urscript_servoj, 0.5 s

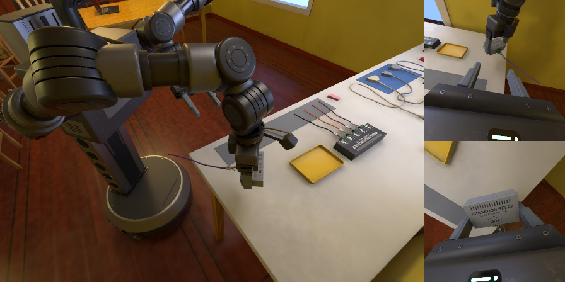R joints 123 10 -129 70 -64 39 -39, 648 -173 121, 9 6 -99, 15 -99 -5, 90. L joints 124 6 -97 132 -70 -42 1, 491 -57 202, 75 -52 -41, -59 -80 -8, 60. Torso joints 544. Camera 680 -495 556, -26 64 -72, 94 33 -5
servoj([2.1511, 0.1779, -2.2524, 1.2140, -1.1162, 0.6849, -0.6817]) # right
rq_move(47) # right
servoj([2.1713, 0.1043, -1.6905, 2.3029, -1.2158, -0.7417, 0.0165]) # left
rq_move(117) # left
set_torso([0.544])

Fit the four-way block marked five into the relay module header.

servoj([2.0920, 0.0985, -2.3248, 1.0416, -1.1421, 0.8007, -1.1746]) # right
rq_move(70) # right
servoj([2.1725, 0.1051, -1.6895, 2.3032, -1.2155, -0.7399, 0.0158]) # left
